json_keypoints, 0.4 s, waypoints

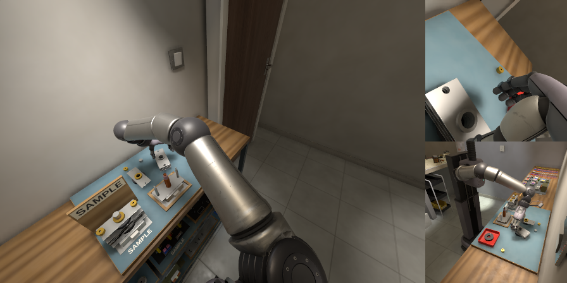R 613 -222 91, -1 0 -100, -2 -100 0, 68, tips 13 -1 105, 18 79 105, 4 79 105, -11 80 102. Base. Camera 113 -58 583, 54 -51 -67, -69 -73 0
{"arm": {"points": [614.5, -221.7, 211.1, 613.6, -177.8, 91.1, 611.9, -265.7, 91.1], "thumb": [12.6, -1.2, 104.5], "index": [17.8, 79.4, 105.4], "middle": [3.5, 79.2, 105.4], "ring": [-10.6, 80.1, 102.3]}, "base": [0.0, 0.0, 0.000]}

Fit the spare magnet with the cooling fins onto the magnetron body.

{"arm": {"points": [622.8, -211.7, 204.5, 626.2, -168.3, 84.3, 617.4, -256.0, 84.7], "thumb": [12.7, -1.5, 104.5], "index": [17.8, 79.1, 105.3], "middle": [3.6, 79.4, 105.4], "ring": [-10.5, 80.3, 102.3]}, "base": [-0.2, 0.1, 0.000]}
